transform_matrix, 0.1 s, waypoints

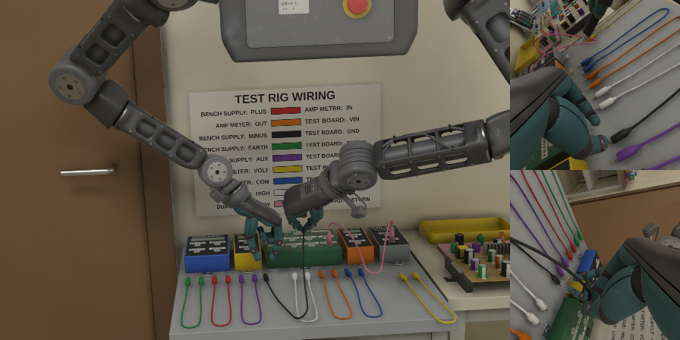R 133 17 148, 67 -5 -74, 8 100 0, 0, tips 15 37 124, 16 53 125, 6 44 65, -10 42 58. L 221 96 56, -1 1 -100, -1 100 1, 7, tips 15 -31 124, 15 -63 125, 7 -44 74, -10 -40 66. Base. Camera -1296 153 610, 97 -3 -23, -4 -100 -4
right matrix: -0.736 0.077 0.673 0.133 0.057 0.997 -0.051 0.017 -0.675 0.001 -0.738 0.148; gripper: 0.000; thumb: 0.015 0.037 0.124; index: 0.016 0.053 0.125; middle: 0.006 0.044 0.065; ring: -0.010 0.042 0.058
left matrix: -1.000 -0.007 -0.006 0.221 -0.007 1.000 0.013 0.096 0.006 0.013 -1.000 0.056; gripper: 0.007; thumb: 0.015 -0.031 0.124; index: 0.015 -0.063 0.125; middle: 0.007 -0.044 0.074; ring: -0.010 -0.040 0.066
base: 0.000 0.000 0.000

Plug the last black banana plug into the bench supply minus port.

right matrix: -0.734 0.079 0.674 0.133 0.060 0.997 -0.051 0.017 -0.676 0.003 -0.737 0.147; thumb: 0.016 0.042 0.123; index: 0.017 0.046 0.123; middle: 0.006 0.044 0.066; ring: -0.010 0.042 0.057
left matrix: -1.000 -0.007 -0.006 0.221 -0.007 1.000 0.013 0.096 0.006 0.013 -1.000 0.054; thumb: 0.016 -0.032 0.124; index: 0.015 -0.062 0.125; middle: 0.007 -0.044 0.073; ring: -0.010 -0.040 0.064
